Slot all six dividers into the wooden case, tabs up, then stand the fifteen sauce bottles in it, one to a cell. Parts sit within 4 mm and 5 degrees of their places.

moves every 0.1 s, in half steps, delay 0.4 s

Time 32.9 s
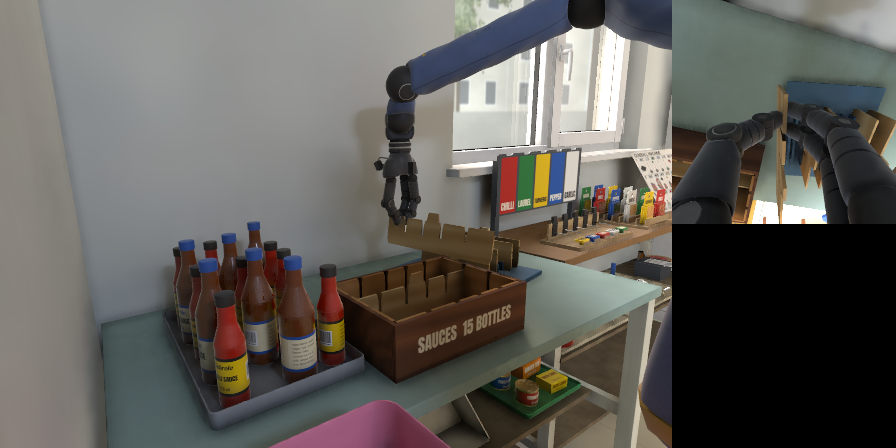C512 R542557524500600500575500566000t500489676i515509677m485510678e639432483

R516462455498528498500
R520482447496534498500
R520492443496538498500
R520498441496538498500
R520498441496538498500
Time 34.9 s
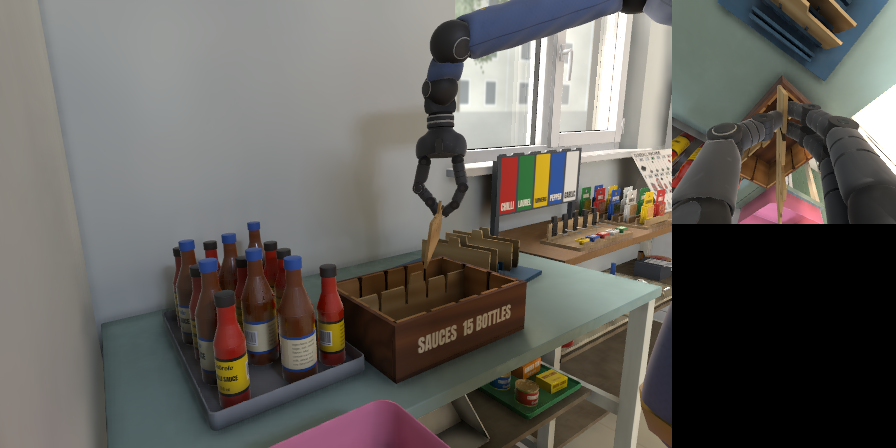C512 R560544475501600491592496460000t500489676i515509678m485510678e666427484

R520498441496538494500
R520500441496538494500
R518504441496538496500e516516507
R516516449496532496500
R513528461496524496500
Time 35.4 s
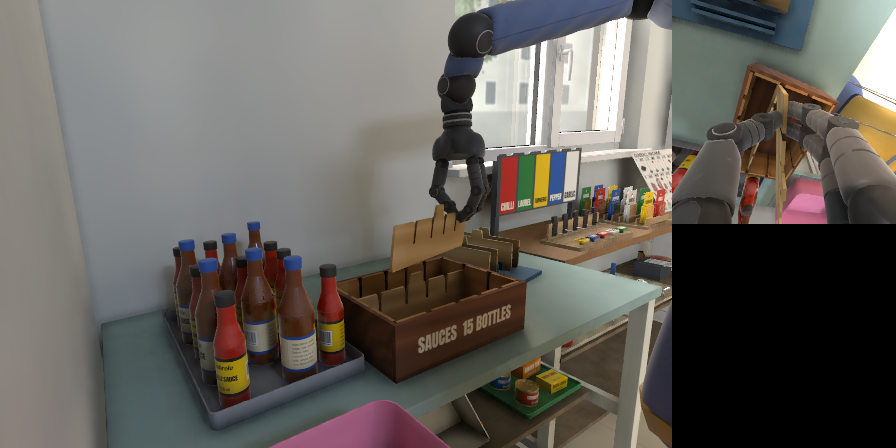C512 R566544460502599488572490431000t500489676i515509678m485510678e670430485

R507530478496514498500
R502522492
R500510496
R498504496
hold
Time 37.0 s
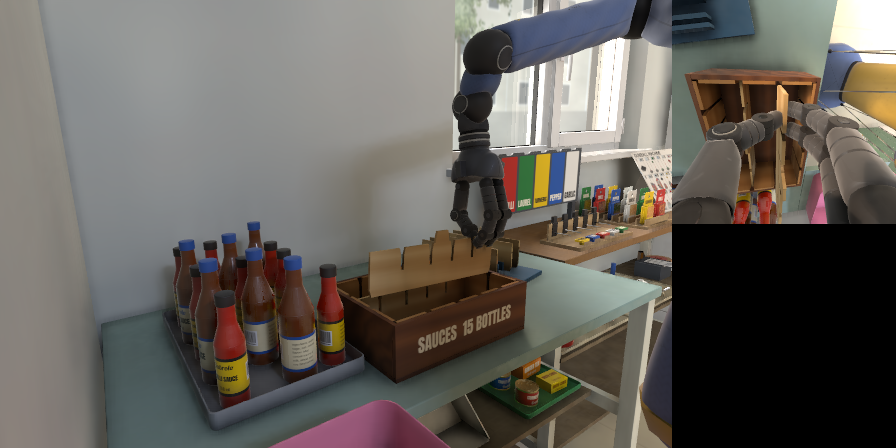C512 R570555448503599483550484415000t500489676i515510678m485510678e669439490

R504518500
R504518500
R500518498502500498500
R496524496504500496500
R492530494504500494500
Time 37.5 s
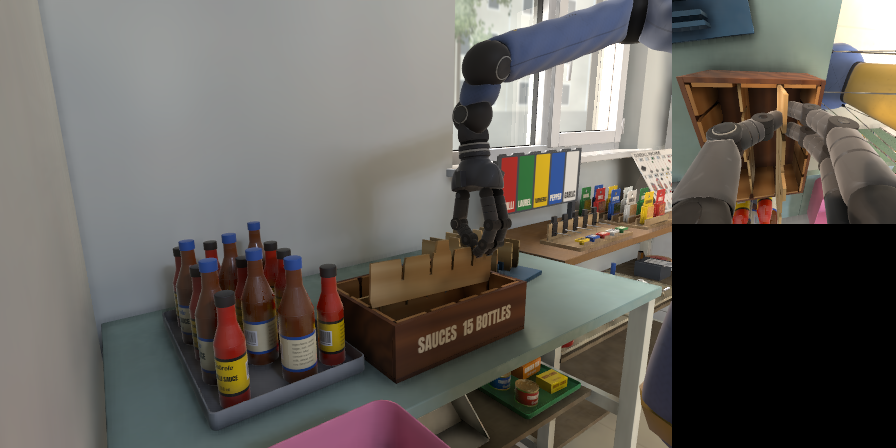C512 R571560448503599483550484415000t500489676i515510678m485510678e668442491

R494538494504500494500
R496544494504500496500
R498544496e476526505
R498540498e484524505
R500530498500500500500
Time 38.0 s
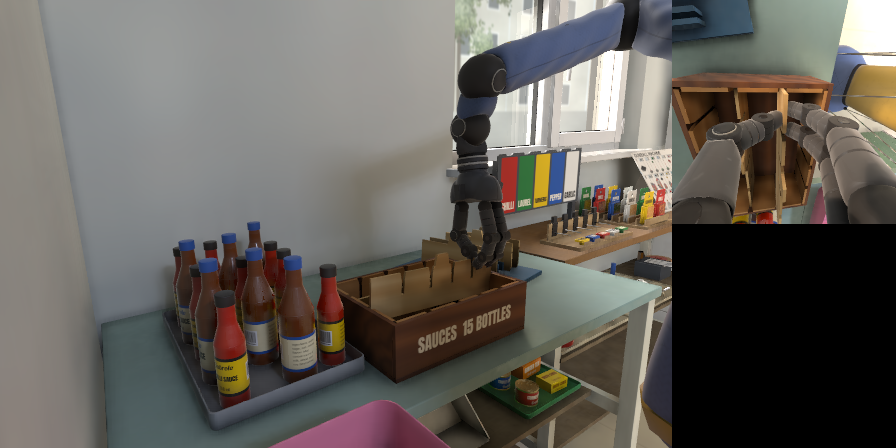C512 R570568447507599485549484414000t500489676i515510678m485510678e662445492

R500518498t500520490i500486494m500484493
R500506498t500507497i500495498m500495498
Rt500499500i500501500m500501500
Rt500498500i500502500m500502500
Rt500497500i500503500m500503500
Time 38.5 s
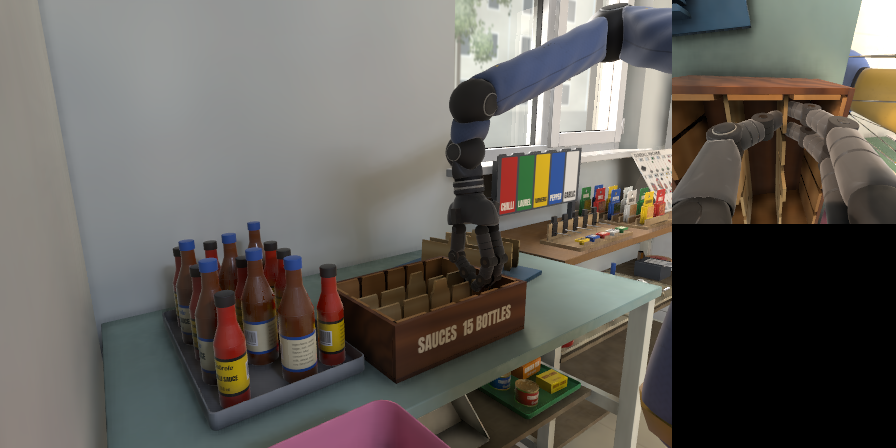C512 R570578447508599486549484414000t500489676i515510678m485510678e657450493

Rt500496500i500504500m500504500
Rt500494500i500506500m500505500
Rt500496500i500504500
R498494498m500502500
R498482498
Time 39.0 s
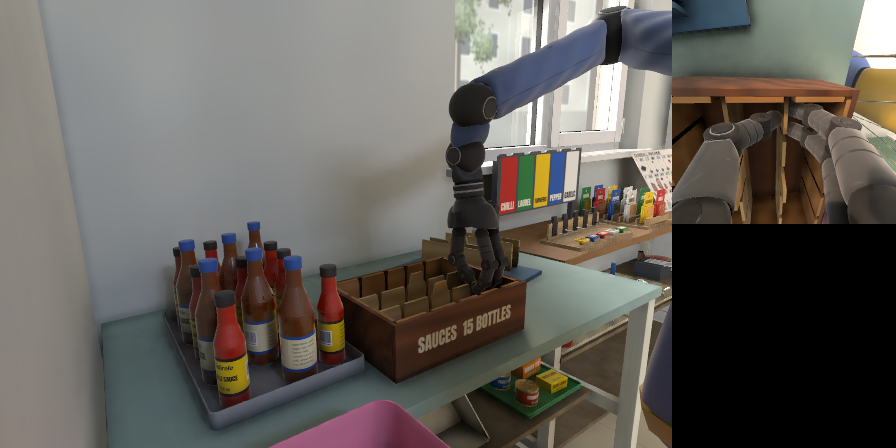C512 R570578447508599486549484414006t500485676i515513678m485514678e657451493

R500466498
R500442498500502500500
R500424504502506498500
R501426520504514498500e525456485
R504442540504526498500e532468489
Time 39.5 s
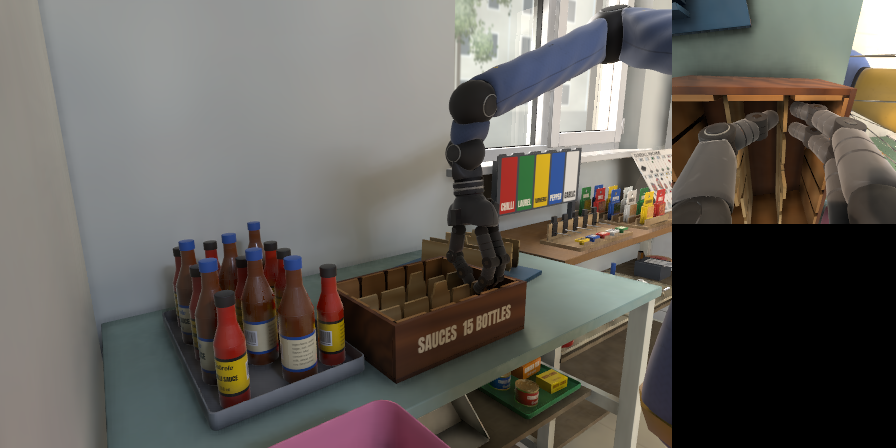C512 R570575447508599486549484414013t500481676i515517678m485517678e658449493

R504466554504534498500e532474491
R504484560506538498500e521464485
R504492562508538498500e518472487
R504492562508538498500e520492497
R506494562506538498500
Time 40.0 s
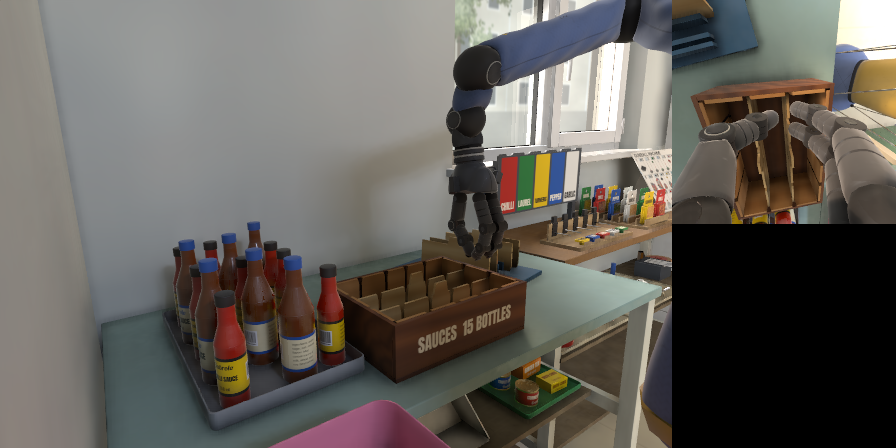C512 R571560455507599488533486407013t500481676i515517678m485517678e666439489

R506494562506538498500
R506492562508538498500
R504492560508538500500
R504492560508540500500
R506494560506540500500e516506501
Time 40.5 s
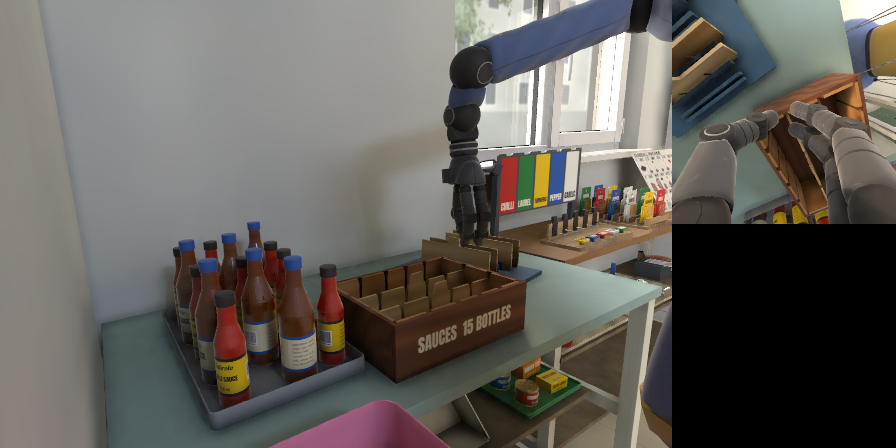C512 R572558472505599491499491400013t500481676i515517678m485517678e671436488

R506492562506538500500
R504492562506538500500
R504492560506538500500
R504494560506538502500
R506494562506540502500e508502500
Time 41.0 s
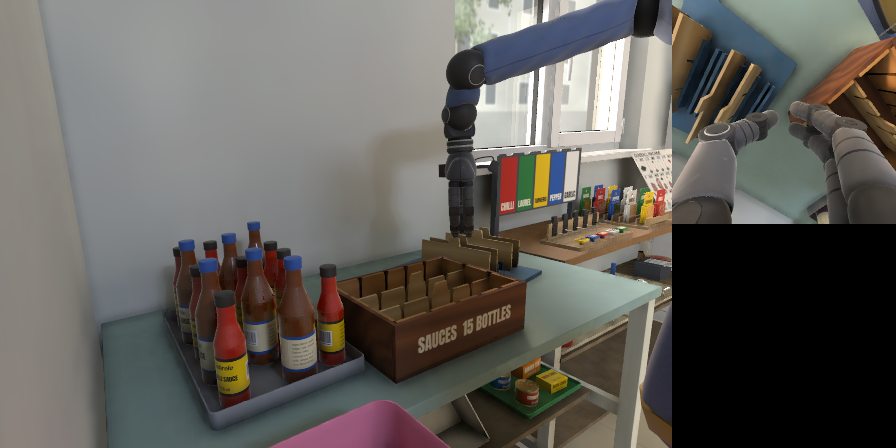C512 R574557489503600494464496407013t500481676i515517678m485517678e675438489

R506498560506538502500e500482492
R504510550506532502500e494490496
R501522536504524502500
R501528520502514500500
R500522508502506500500
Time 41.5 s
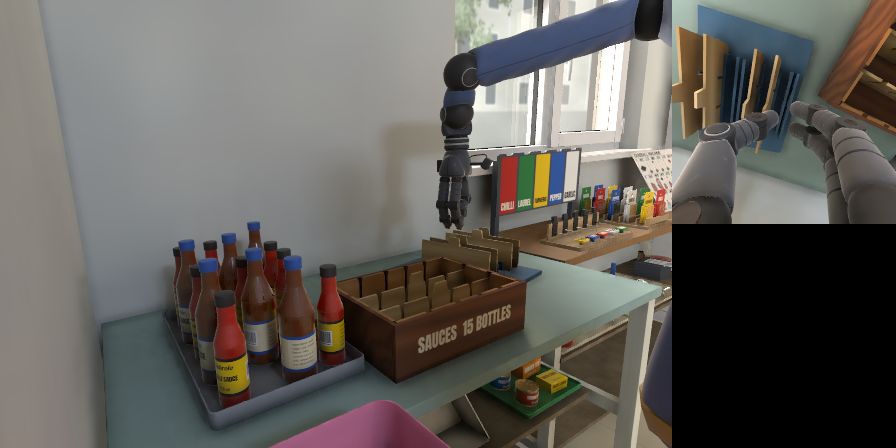C512 R575556506501600498434499425013t500481676i515517678m485517678e677438489

R500512498
R500504496
hold
hold
R500508498
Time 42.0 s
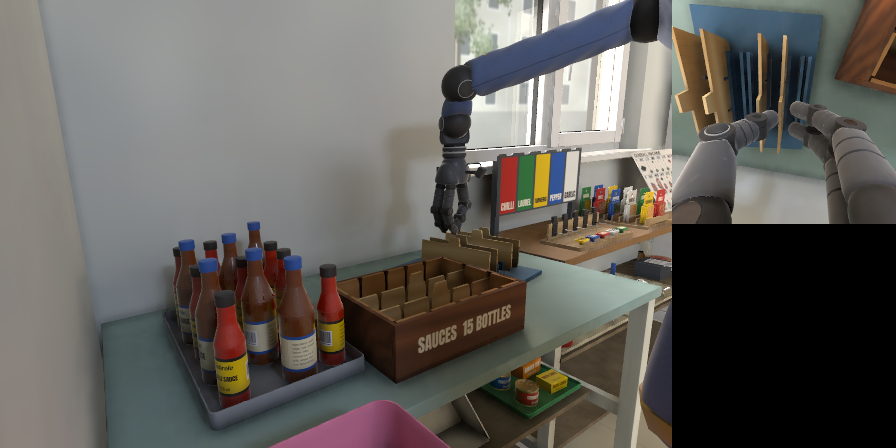C512 R576562512500600500425500434013t500481676i515517678m485517678e677440490

R500518498
R500526498
R500530498
R500524498502498500500
R500514496t500503500i500496500m500496500
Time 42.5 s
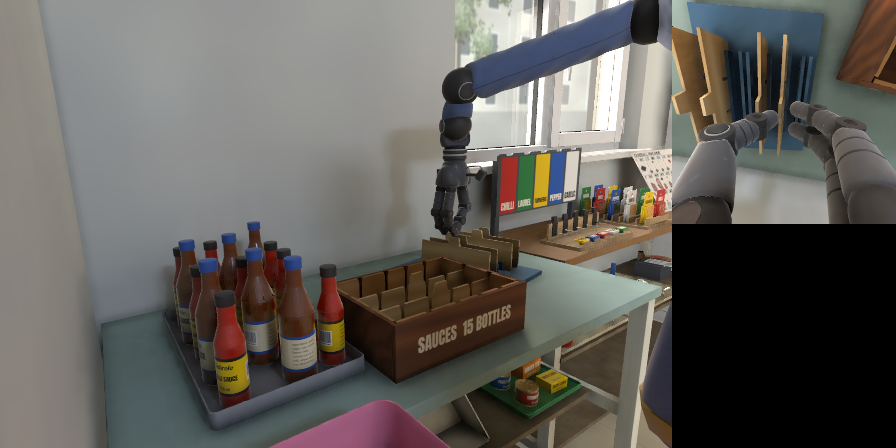C512 R576565512500600500425500434013t500481676i515517678m485517678e676442491

R500506496t500504500i500495500m500495500
R500502498i500495500m500495500
Rt500504501i500495500m500495500
R498498498t500504501i500495500m500495500
Rt500504500i500495500m500495500
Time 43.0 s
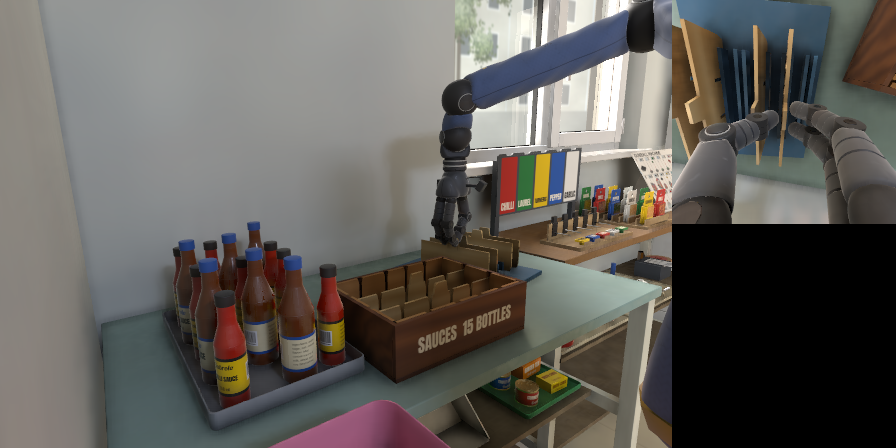C512 R576570512500600500426500433009t500483676i515515678m485515678e676445492

Rt500505498i500496499m500497499
R500496498t500515493i500489495m500490495
R500484498t500524486i500482490m500482490e500494498
R500464498t500527485i500479489m500480490e504484494
R498432496t500527485i500479489m500480490e507466486
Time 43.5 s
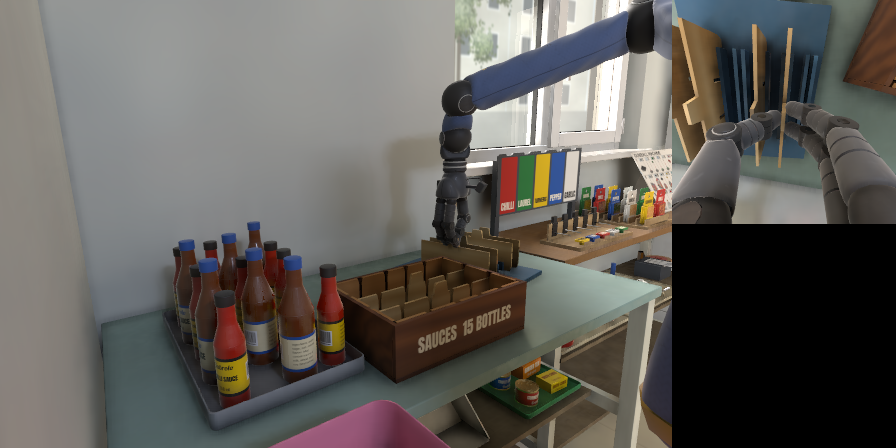C512 R576571512500600500426500433002t500486677i515511679m485510679e676445492

R500408494t500526486e509454480
R496394492i500479490e507448478
R491400486e501452478
R477422465498502500500e489462482
R462450441498504500500
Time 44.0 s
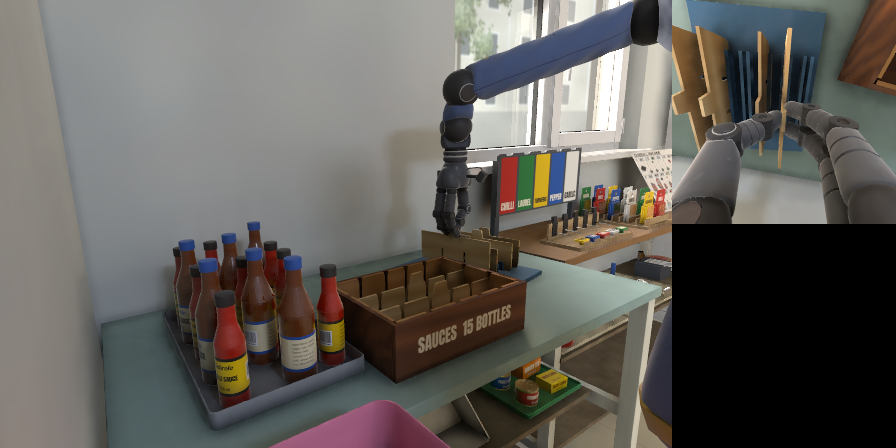C512 R576559512500600501426500433000t500488676i515510678m485509677e678438489

R447472420500506500500e462482493
R440484406500506500500e447464482
R436490400498506500500e443464480
R436488398498506500500e446480488
R438490400498506502500e448496494
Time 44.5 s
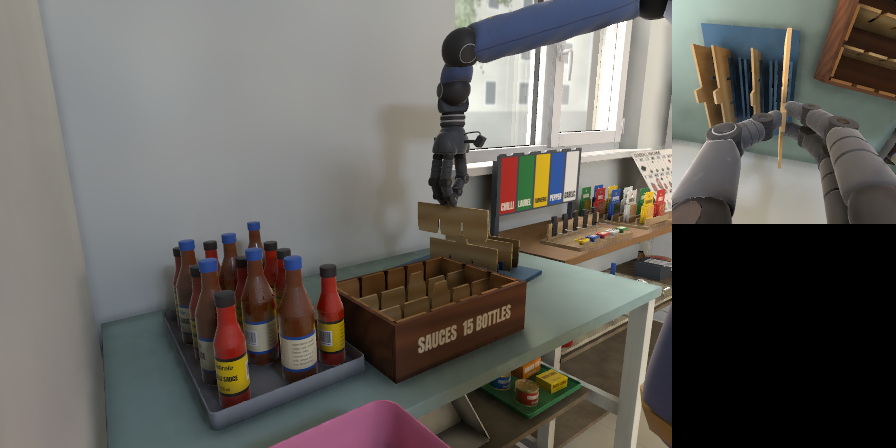C512 R567541499499600501423500436000t500488676i515510678m485509677e674428484

R438490402498506502500e448500496
R438492400498506502500e442500494
R436490400498506502500e436498490
R436490400498506502500e434500489
R436490400498506502500e431500487
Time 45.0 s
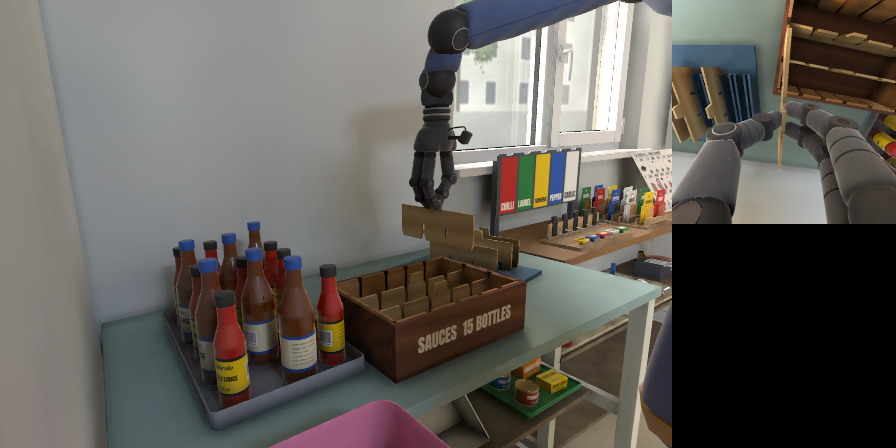C512 R553539475499600500420499440000t500488676i515510678m485509677e659422480

R438490400498506502500e429500485
R438490400498506502500e429502483
R438490402498506502500e429504481
R442494408498504500500e429504479
R455508428498504500500e441512486
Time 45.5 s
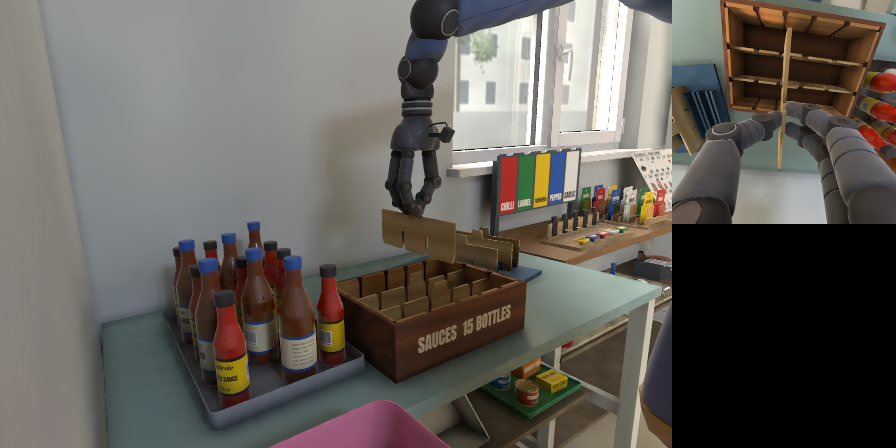C512 R534537447498600500417498445000t500488676i515510678m485509677e640420476

R468524451e458520496
R485530475498502502500e476524505
R494524490
R500512496
R500506498
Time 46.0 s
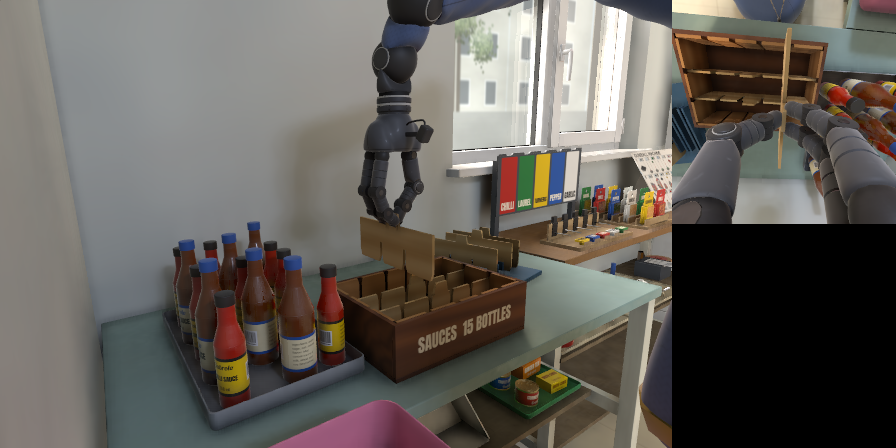C512 R523539429498600499415497448000t500488676i515510678m485509677e623421470

hold
hold
hold
R500506498
R500514500500498498500
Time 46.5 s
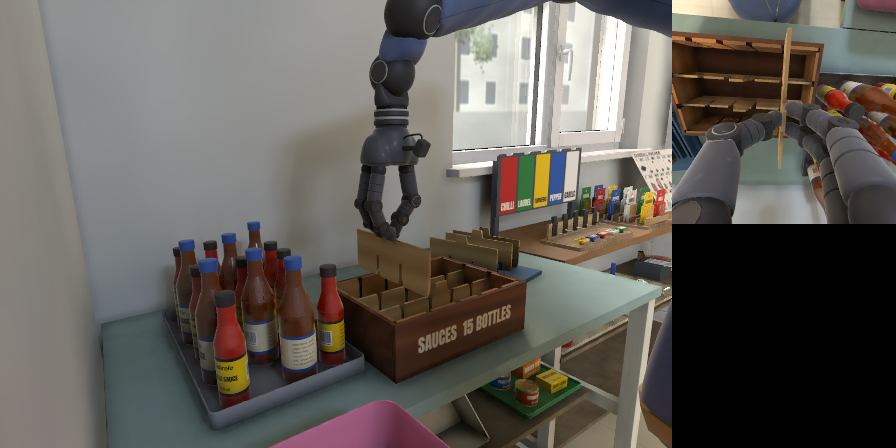C512 R522543428497600498415496448000t500488676i515510678m485509677e621423471

R498526500
R498532498
R498534496
R500532498
R500542498e490526510
R500552498e486532511
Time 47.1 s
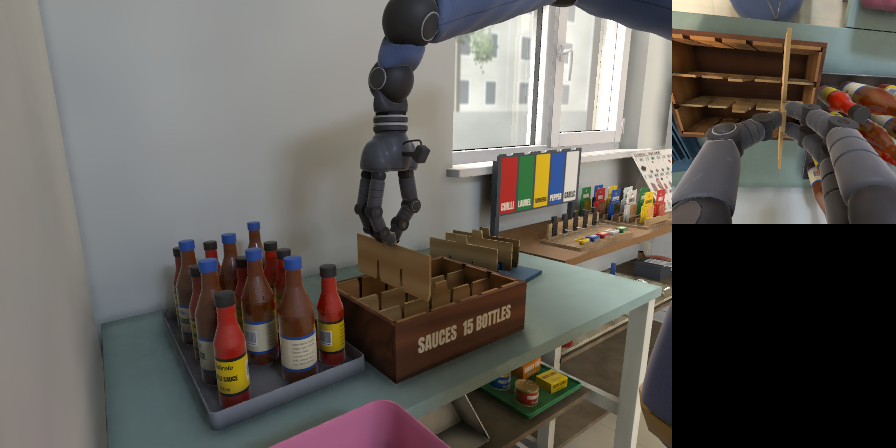C512 R522547428498600498415497447000t500488676i515510678m485509677e619427472

R500560496e482538513
R498560496e483542515
R500554498e484538513
R500546498e488534510
R500532498
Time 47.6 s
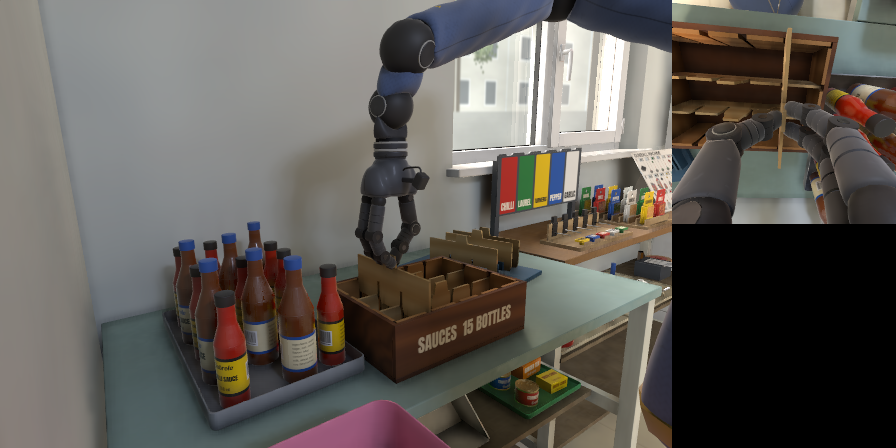C512 R522559429498600498415497448000t500488676i515510678m485509677e616434475

R500520498t500520490i500484492m500485493
R500508498t500507497i500494498m500495498
Rt500499500i500501500m500501500
Rt500498500i500502500m500502500
Rt500497500i500503500m500503500
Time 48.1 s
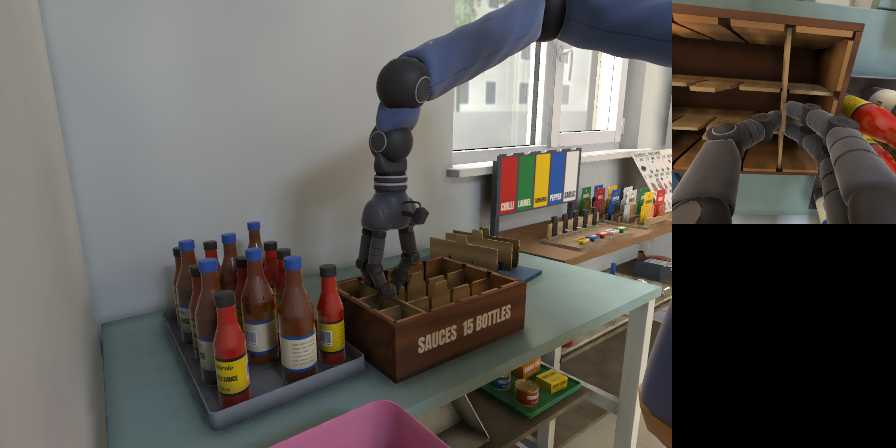C512 R522572429498600498415497447000t500488676i515510678m485509677e612441477

Rt500496500i500504500m500504500
Rt500495500i500506500m500505500
R498496496i500504500
R498494496t500498500
R498484498i500501500
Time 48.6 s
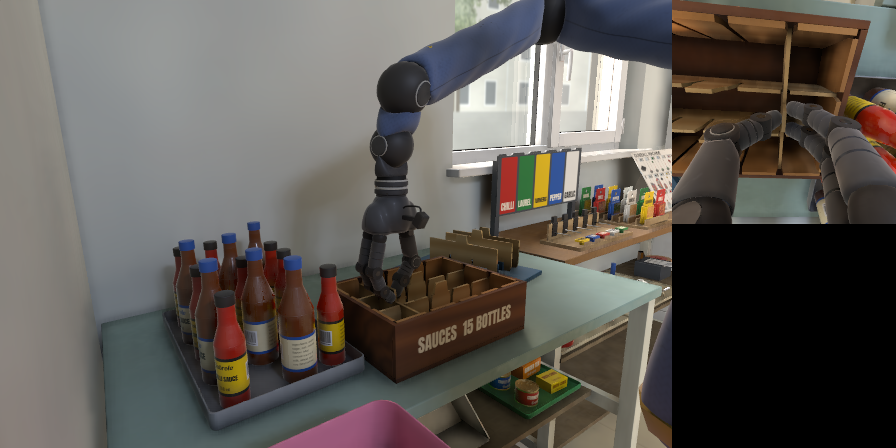C512 R523572429498600498415497447005t500485676i515513678m485512678e612442477

R500468500m500501500
R504444504
R513426514e536454495
R527430535500498500500e556454502
R540450557500496500500e566470511
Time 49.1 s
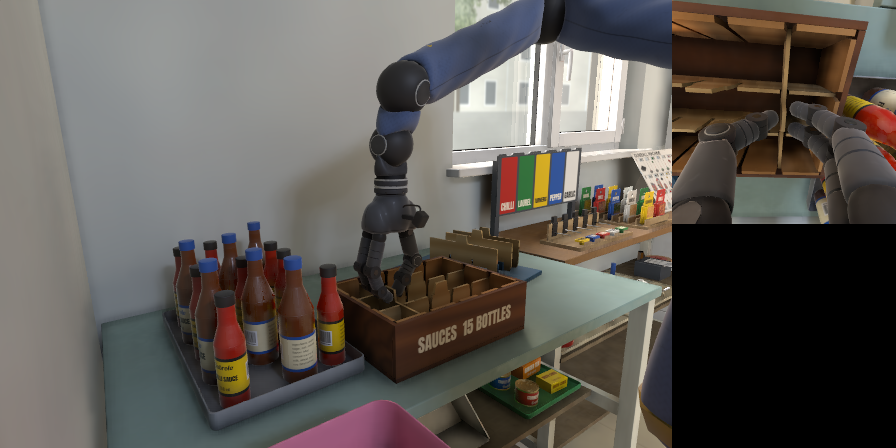C512 R522570429498600498415497447013t500481676i515517678m485517678e613440477

R553474578500496498500e575488521
R559490588502496498500e577496525
R561500590502494498500e577500523
R561500590502494498500e577500521
R561498588502496498500e577502519
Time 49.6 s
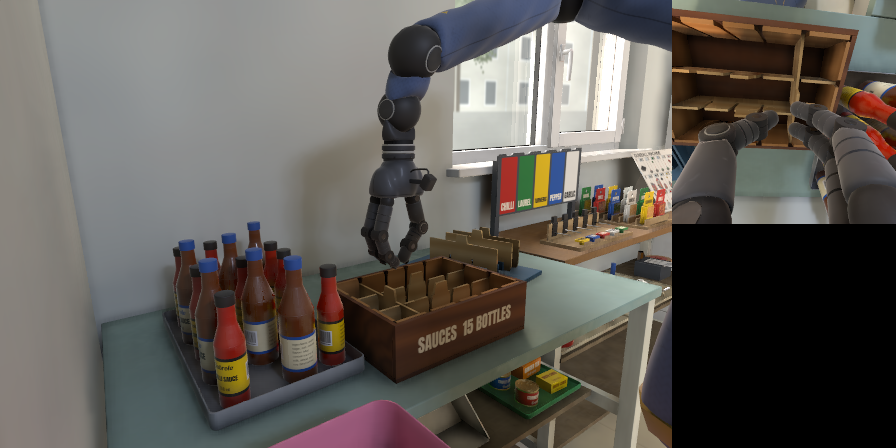C512 R529555438497600498416497446014t500481676i515517678m485517678e629430478

R561498590502496500500e575502515
R561500590502494498500
R561498590502494498500
R561498588502496498500
R563498590502496498500e562502506
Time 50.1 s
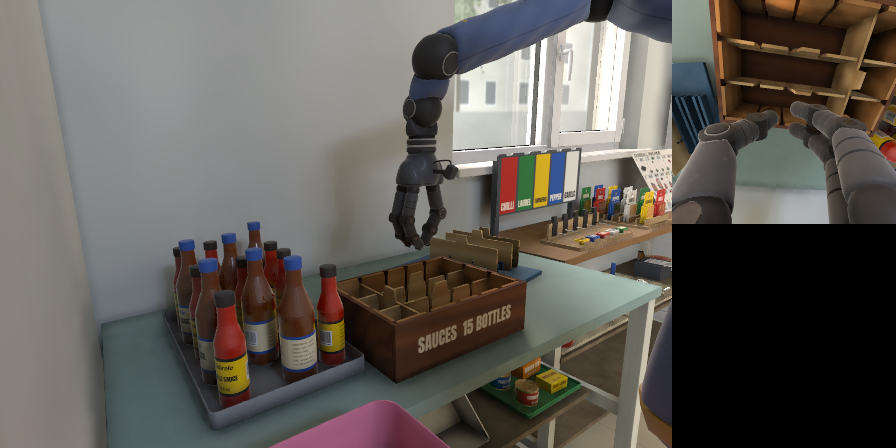C512 R547556465498600498419497442014t500481676i515517678m485517678e650430484

R563498590502494498500e558500504
R563496590e556504504
R561498588504496498500e550508504
R561498590504494498500e546508502
R559500586e542506500
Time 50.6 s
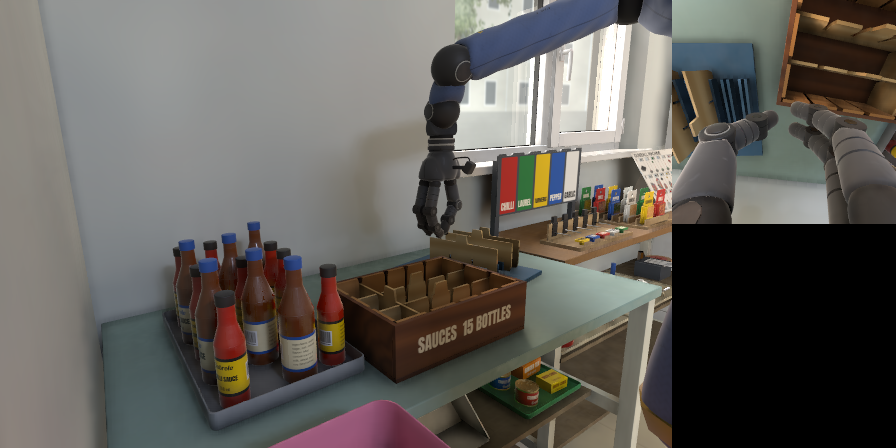C512 R562556487499600499421498438014t500481676i515517678m485517678e667431486

R553502578502496500500e534510503
R542514560e522518507
R528528539502498498500e508522510
R513530518e498520510
R502520504
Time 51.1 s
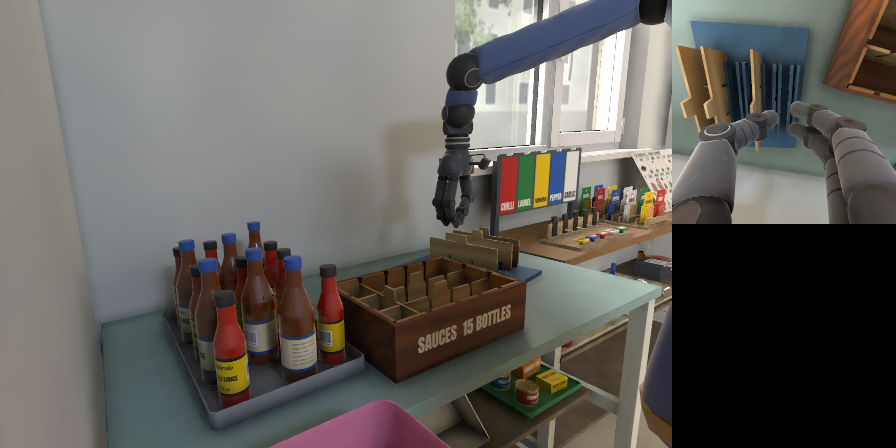C512 R580556513499600499424499434014t500481676i515517678m485517678e680432486

R500510498
R500506496
hold
hold
hold
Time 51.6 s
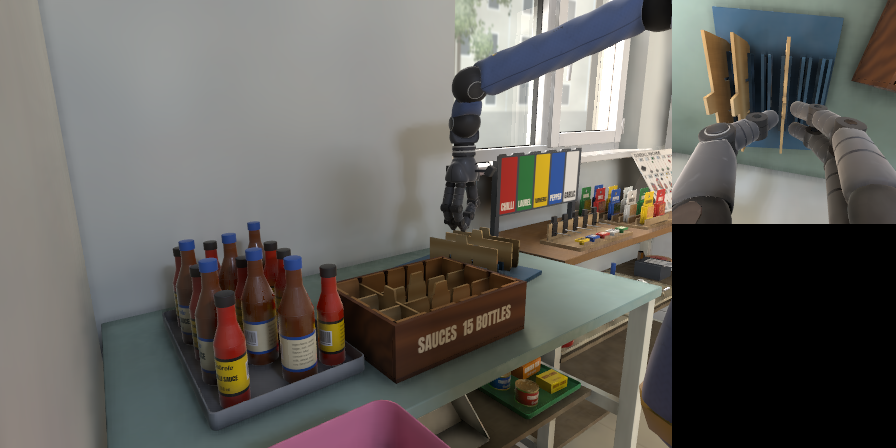C512 R583562519500600500425500434014t500481676i515517678m485517678e681435488

hold
hold
R498496496
hold
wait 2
R498504498
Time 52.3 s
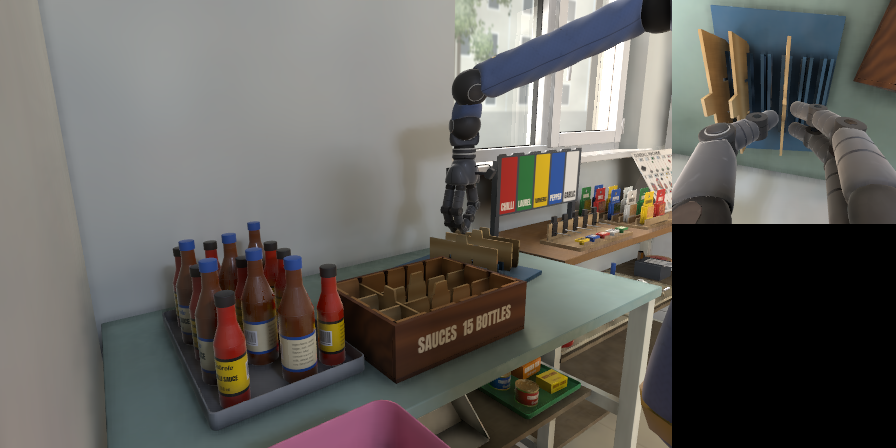C512 R583563519500600500425500434014t500481676i515517678m485517678e681436488

R498512498
R498522498
R498526498
R498522498
R498512498t500504500i500496500m500496500
R500504498i500495500
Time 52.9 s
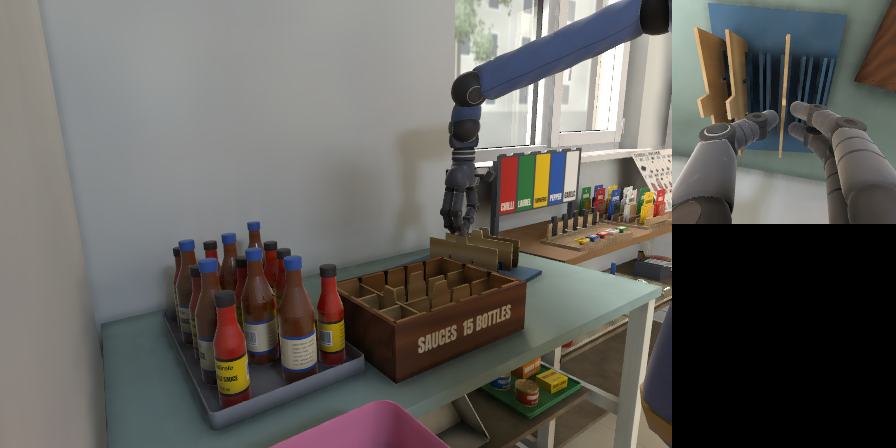C512 R583566519500600500425500434014t500481676i515517678m485517678e680437489

R500502496t500504500i500495500m500496500
Rt500504500i500495500m500495500
Rt500504500i500495500
Rt500504500i500495500m500495500
Rt500501500i500499500m500499500
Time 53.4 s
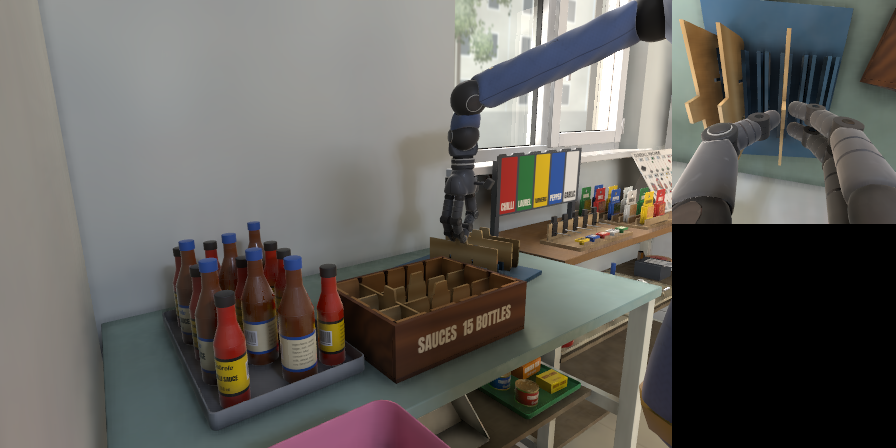C512 R583570519500600500425500434007t500485676i515513678m485514678e680440490

R500494498t500510495i500492496m500493497
R500484498t500520490i500485492m500486493
R498466498t500527485i500478489m500480490
R498438498i500479490e503468486
R498412496m500480491e505454478
R498398492e507452476
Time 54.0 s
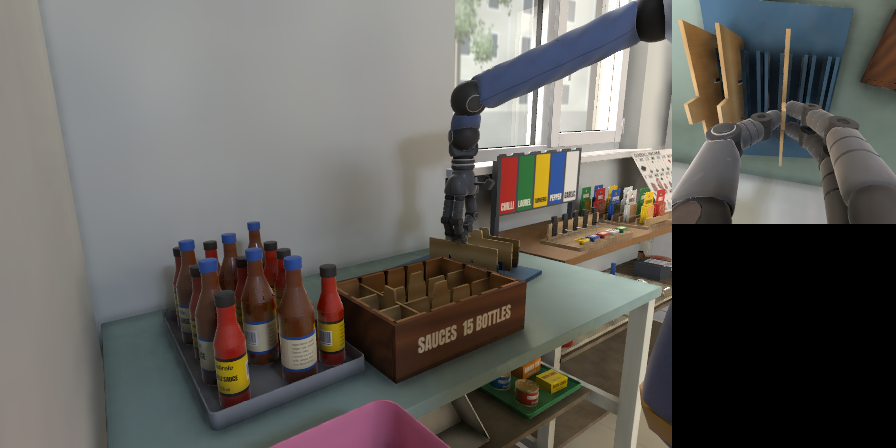C512 R583570519500600500425500434001t500487676i515510678m485511678e680440490

R496400488e505456476
R483420471e495462480
R470444449498502500500e485474487
R457470426498506500500e478486495
R447482410498506500500e472492499
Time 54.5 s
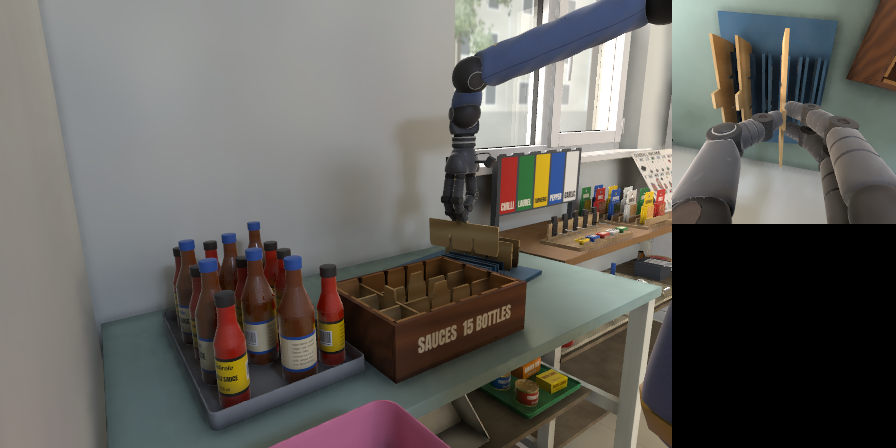C512 R583550518500600500425500434000t500489676i515510678m485510678e682428484

R444490400498506500500e466496499
R442492398498506502500e464498499
R444492400498506502500e462498499
R444490402498506502500e456496500
R444490402498506502500e454498500
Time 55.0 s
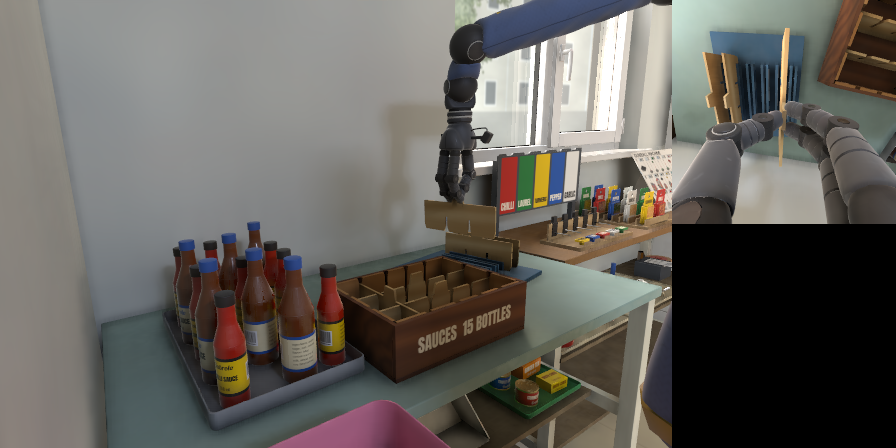C512 R573540501499600500423499436000t500489676i515510678m485510678e676422481

R442490400498506502500e450498498
R444492402498506502500e448500496
R444490402498506502500e444498494
R444490402498506502500e442498492
R442490402498506502500e438498490
